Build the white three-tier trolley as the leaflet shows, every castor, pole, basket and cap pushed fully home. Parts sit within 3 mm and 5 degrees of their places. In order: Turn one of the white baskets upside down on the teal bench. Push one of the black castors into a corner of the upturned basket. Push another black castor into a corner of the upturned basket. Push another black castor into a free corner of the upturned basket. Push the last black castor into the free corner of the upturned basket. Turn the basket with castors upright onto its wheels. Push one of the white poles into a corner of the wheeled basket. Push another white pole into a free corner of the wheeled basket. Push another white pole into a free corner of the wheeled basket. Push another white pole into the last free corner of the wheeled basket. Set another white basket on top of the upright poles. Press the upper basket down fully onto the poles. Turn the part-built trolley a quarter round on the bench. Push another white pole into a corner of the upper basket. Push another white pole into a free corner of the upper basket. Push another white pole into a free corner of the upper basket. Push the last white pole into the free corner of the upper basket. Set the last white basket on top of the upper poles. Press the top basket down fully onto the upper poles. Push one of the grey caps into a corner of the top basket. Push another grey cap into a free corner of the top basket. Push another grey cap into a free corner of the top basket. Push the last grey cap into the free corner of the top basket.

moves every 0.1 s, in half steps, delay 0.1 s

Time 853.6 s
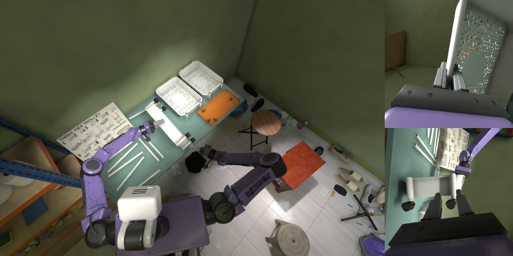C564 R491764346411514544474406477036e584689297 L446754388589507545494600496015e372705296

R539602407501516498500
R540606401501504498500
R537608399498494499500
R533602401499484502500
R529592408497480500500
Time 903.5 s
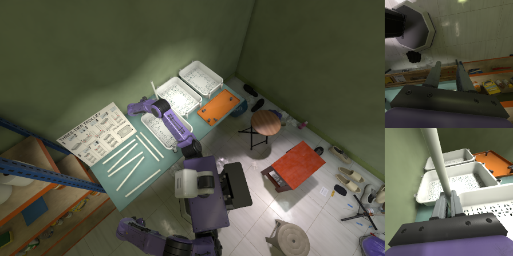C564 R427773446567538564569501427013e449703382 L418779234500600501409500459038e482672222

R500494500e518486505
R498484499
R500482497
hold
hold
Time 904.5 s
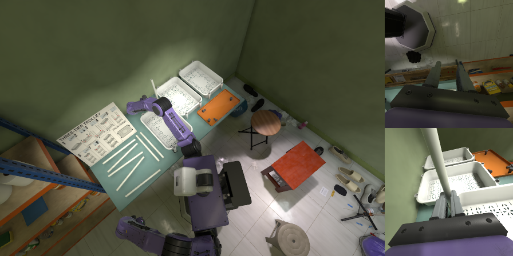C564 R426771446567541562568500427013e452700383 L418779235500600500409500459038e482672222

R500506500
R500512500500500500518
R500516500
R500514500
hold
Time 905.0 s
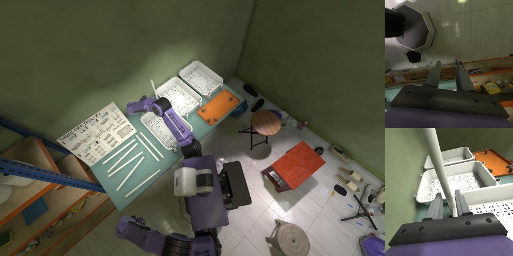C564 R426772446567541562568500427031e451701383 L418779235500600500409500459038e482672222

hold
R496500495
R490498490
R474492474
R459486461
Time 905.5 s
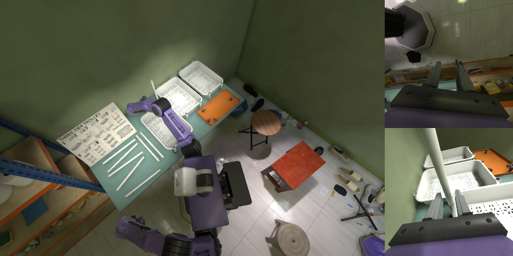C564 R426773446567541562568500427031e451701383 L418779235500600500409500459038e482672222

R452482454
R455484456e476500475
R469490468
hold
hold
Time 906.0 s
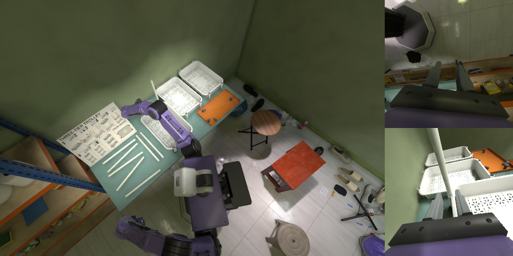C564 R418770438567541563568500427031e446701378 L418779234500600500409500459038e482672222

hold
hold
R495496494499500502505
R489494488495500504500
R476494468490500510500
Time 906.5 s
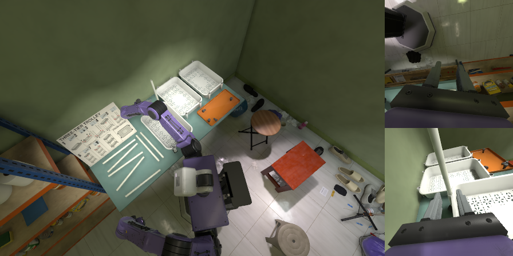C564 R418770438567541562568500427036e446701378 L418779235500600500409500459038e482672222

R461496448483502517500
R444502424475502524500
R428506405471502531500
R418514391466502535500e502488490
R413516385463502538500e500492493
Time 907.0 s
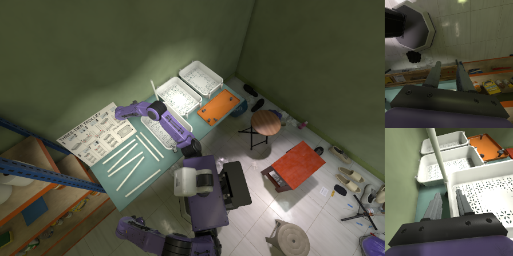C564 R409770426561557556568500426036e446698375 L418779235500600500409500459038e482672222

R409520382461502538500e500498497
R408522381462502540500e495502497
R406524380462502540500
R404524379462502540500
R404524379461500541500
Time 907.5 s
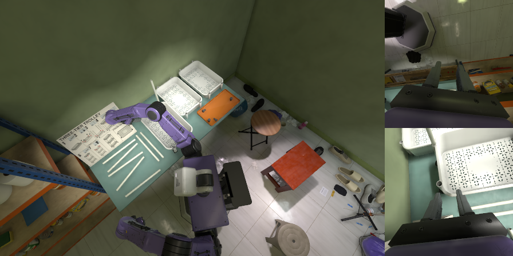C564 R392774404544581539567499426036e445698374 L418779235500600500409500459038e482672222

R403526378461500541500
R403526378461500541500
R401528376461500541500
R400528378463500542500e483522500
R399530380463500542500e481526499
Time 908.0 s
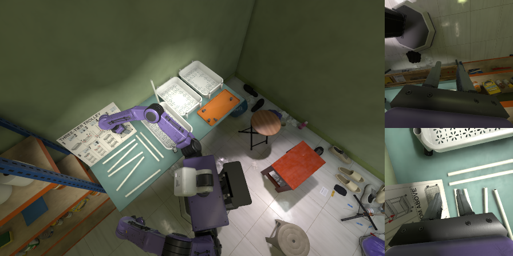C564 R373779381521596517567498426036e442700372 L418779235500600500409500459038e482672222

R399534380463500542500e480530501
R400538381463500542500e478532497
R401544384463500542500e475538497
R405548389466502542500
R414554403468502539500
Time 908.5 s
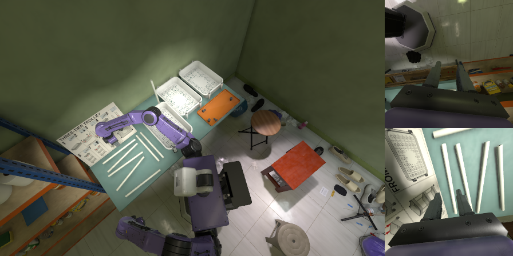C564 R357785361498600496568499427036e438705371 L418779235500600500409500459038e482672222

R427556419472502536500
R445550442478500528500
R465540463483500520500
R481526482491500513500
hold
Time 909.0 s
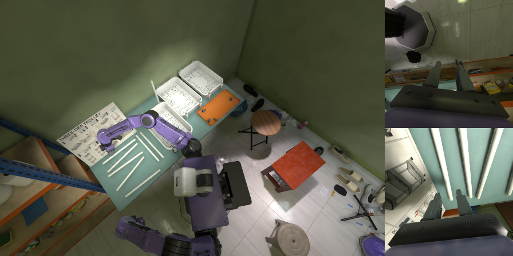C564 R343795346477595479568500426036e433712370 L418779235500600500409500459038e482672222

hold
R498502499499500502500
R500500500
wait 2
R497510498
R493522495
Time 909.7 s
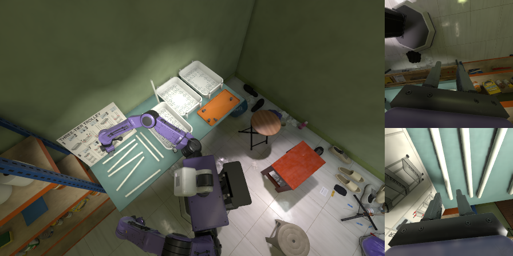C564 R342796345475594477567500426036e433714371 L418779235500600500409500459038e482672222

R487540491
R482556487
R480560486
R482558487
R485548490
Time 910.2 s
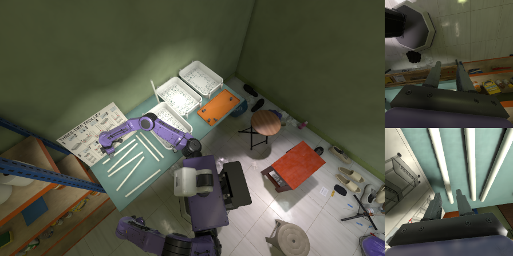C564 R340803344475594477567500426036e430718368 L418779235500600500409500459038e482672222

R490538490
R493530493
R495522494
hold
R498508499
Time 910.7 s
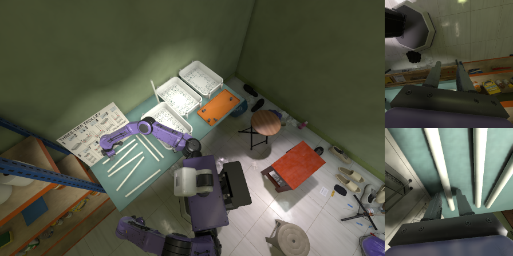C564 R338811342475594477567500426036e427723365 L418779235500600500409500459038e482672222

hold
R500502500500500500463
hold
hold
hold
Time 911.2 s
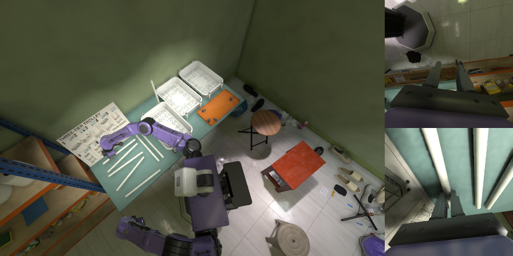C564 R338811341475594477567500426014e427724365 L418779234500600500409500459038e482672222

hold
hold
R500496500
R500486500
R500464500
R502438501
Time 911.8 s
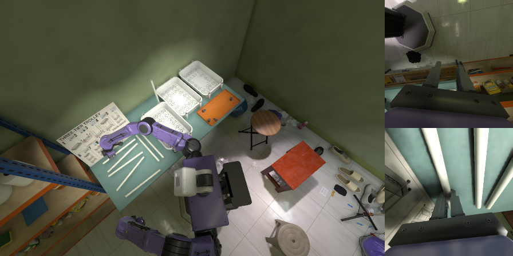C564 R338811342475594477567500426013e427724365 L418779235500600500409500459038e482672222

R507418507505498496500
R514408515512494494500
R525412530522490489500
R537424545532484486500e520448499
R546436559540482482500
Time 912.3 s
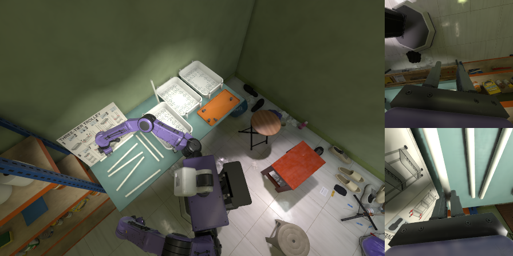C564 R340796344478596482570503428013e430716365 L418779235500600500409500459038e482672222

R552444569544480480500
R556448574547480479500
R556450576547478479500
R557452579547478479500
R556452581548478477500
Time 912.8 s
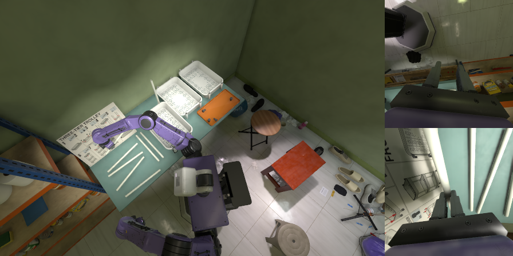C564 R349786357490599507579512440013e434706365 L418779235500600500409500459038e482672222

R554454580548480477500
R554454580548480477500
R552454579548480477500
R552456579548480477500e517470493
R550456579548480477500
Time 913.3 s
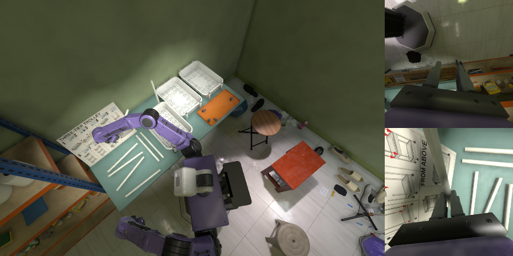C564 R358778370499595532587516454013e437699363 L418779235500600500409500459038e482672222

R550458579548482477500
R547458579548482477500
R547458579548482477500
R547460579548482477500
R545460578548482477500
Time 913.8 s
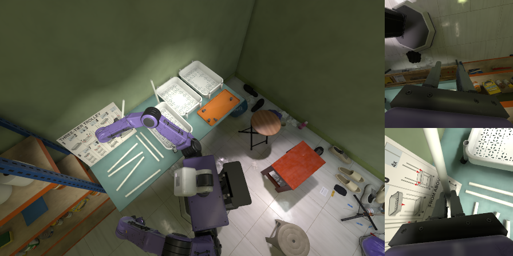C564 R367770385506580559594515470013e441693362 L418779235500600500409500459038e482672222

R545462578548482480500e516478494
R543464577548482480500e515480496
R542468576548482480500e514484498
R540472575547482479500
R537478573544482480500
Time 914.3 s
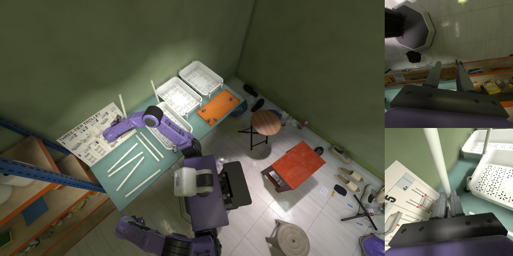C564 R376763401507555583599508487013e444689361 L418779235500600500409500459038e482672222

R535486569539484483500
R530494555531488487500
R523500541520492492500
R513502524
R506502512
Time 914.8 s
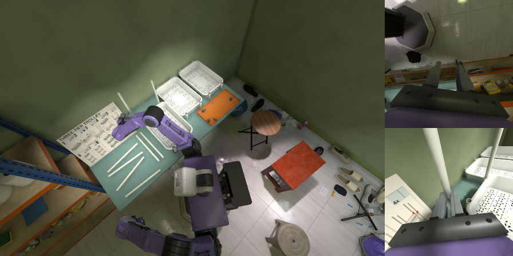C564 R382761412503535593600501496013e445688360 L418779235500600500409500459038e482672222

hold
hold
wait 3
R514498505
R526498511e518490513
R548498522e532482520
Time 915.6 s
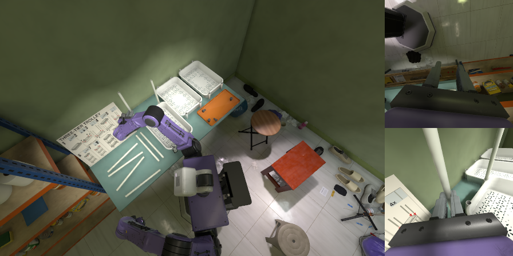C564 R383761413503534594600500497013e445688360 L418779235500600500409500459038e482672222

R562496529e542478524
R569498531e544476524
R565498529e542480520
R550502523e531486515
R536506515e519492511
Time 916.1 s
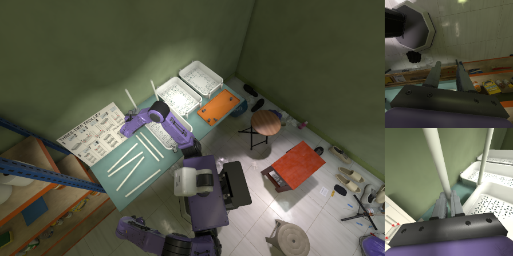C564 R394761418503535594600500497013e452684364 L418779235500600500409500459038e482672222

R522508511
R513508506
R506512502501500498500
R503516500
R501520498
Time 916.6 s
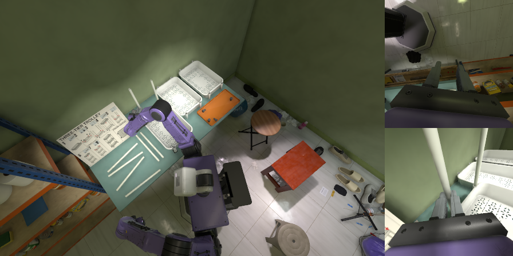C564 R398763420503534594600500497013e455683366 L418779235500600500409500459038e482672222

R500522500
R500524500
R500524500
R500520500
R500516500
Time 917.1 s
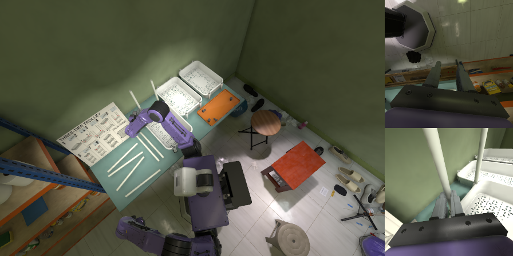C564 R398767420503534594600500497013e452685366 L418779235500600500409500459038e482672222

R500510500
hold
hold
hold
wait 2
R500502500
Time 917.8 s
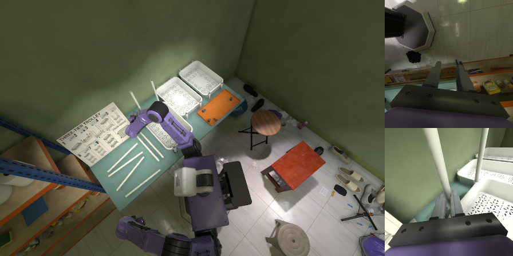C564 R398768420503534594600500497013e451686365 L418779234500600500409500459038e482672222

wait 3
R500506500
R500512500e497508508
R502522501
R502530501
R500536503
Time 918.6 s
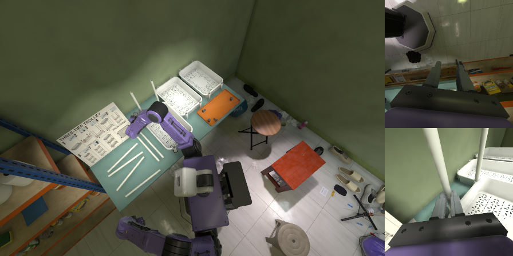C564 R398770420503533594600500497013e450687366 L418779234500600500409500459038e482672222

R501542506
R500544507
R501544508
hold
hold
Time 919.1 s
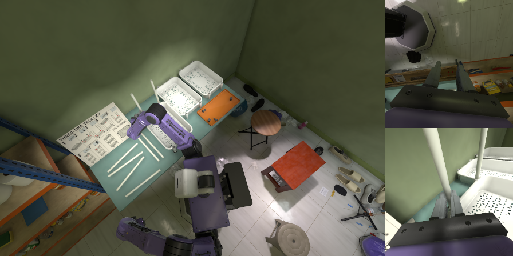C564 R398773420502531595600500497013e447689365 L418779234500600501409500459038e482672222

hold
hold
hold
hold
hold
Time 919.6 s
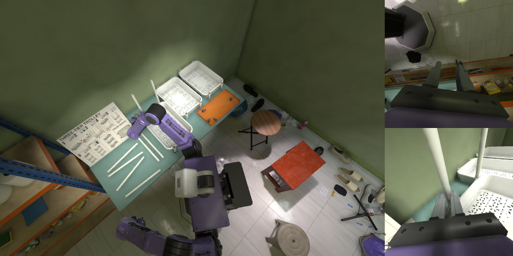C564 R398774421502531595600500497013e446690365 L418779234500600501409500459038e482672222

R500514503
R500504503
R500494500e519490508
R498486499e521486508
R500484497
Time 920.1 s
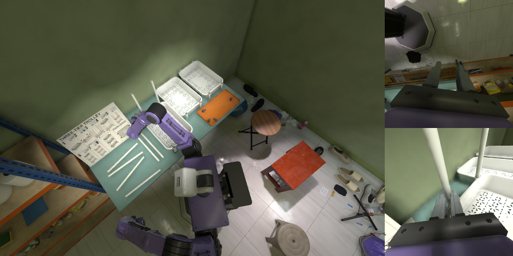C564 R398774421503533594600500497013e447689366 L418779234500600500409500459038e482672222

hold
hold
hold
R500498500
hold
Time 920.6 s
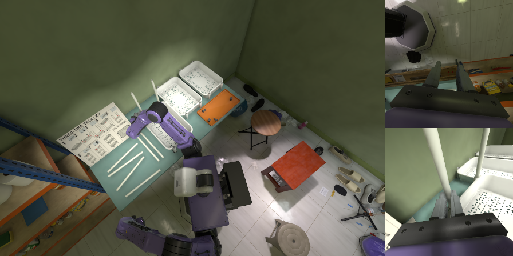C564 R398772420503534594600500497013e449688366 L418779234500600500409500459038e482672222

hold
hold
R501506498
R500512500500500500518
R500516500
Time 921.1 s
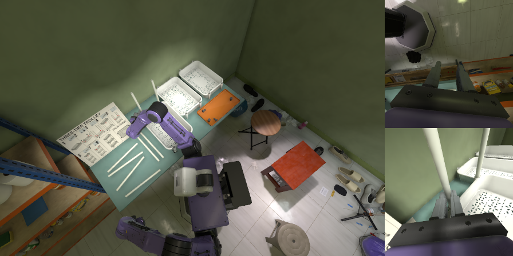C564 R398772420503534594600500497013e449688366 L418779235500600500409500459038e482672222

R500514500
hold
hold
R500500493
R500496486
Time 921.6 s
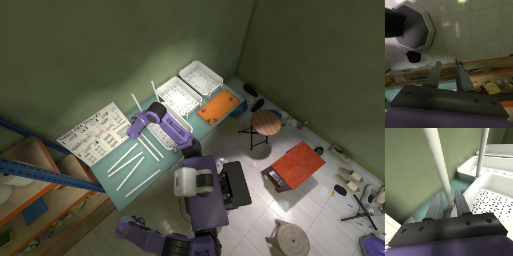C564 R398774420503534594600500497031e448689366 L418779235500600500409500459038e482672222

R499490463
R499486443e497486473
R497484434
R499486438
R498490457
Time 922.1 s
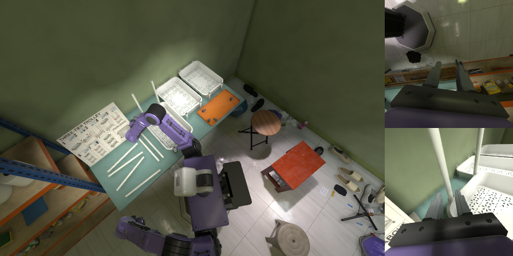C564 R398772412503534594600500497031e447687363 L418779234500600500409500459038e482672222

R500494476
hold
hold
hold
R502498490
R506496475499502502500
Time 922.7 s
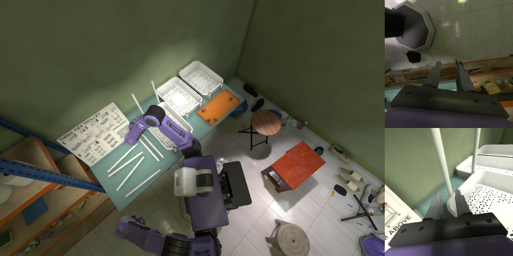C564 R398771408503534594600500497031e447686360 L418779235500600500409500459038e482672222

R512496445498506503500e496490470
R519496413497510505500e495486452
R524498382495514504500e490486434
R531500363495516504500e490486417
R532500351493514503500e491486408
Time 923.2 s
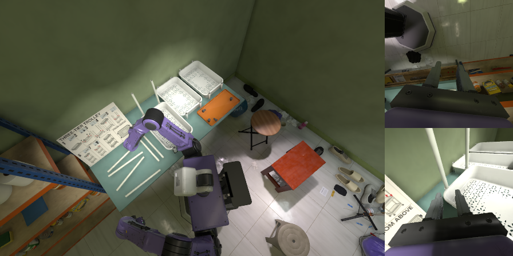C564 R400770395506536593600502492031e446684354 L418779235500600500409500459038e482672222

R533502345e495488403
R532500344e499490401
R532498344498502499500e504492397
R531496345502496497500e508496395
R530494347502492497500e513498394
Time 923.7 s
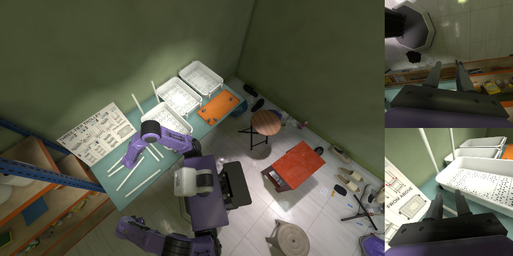C564 R406770367510538592599503488031e446681336 L418779235500600500409500459038e482672222

R527492355505488496500e517502399
R523492370506488495500e519504411
R518494398506488495500
R514496429
R507498459
